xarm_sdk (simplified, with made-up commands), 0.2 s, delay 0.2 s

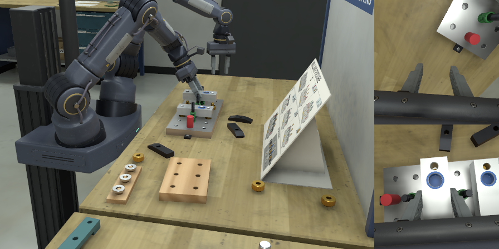R 377 220 85, 50 3 -86, 5 -100 0, 45. L 422 399 133, -1 -1 -100, -89 -46 1, 46. Base. Camera 695 -1230 559, -23 90 -38, 97 25 1
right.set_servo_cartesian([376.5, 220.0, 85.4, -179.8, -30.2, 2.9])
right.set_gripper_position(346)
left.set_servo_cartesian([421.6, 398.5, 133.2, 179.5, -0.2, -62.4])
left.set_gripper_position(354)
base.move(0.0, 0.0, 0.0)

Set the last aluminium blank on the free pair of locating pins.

right.set_servo_cartesian([375.5, 220.3, 76.7, -179.8, -30.2, 2.9])
right.set_gripper_position(243)
left.set_servo_cartesian([421.6, 398.7, 133.2, 179.5, -0.2, -62.4])
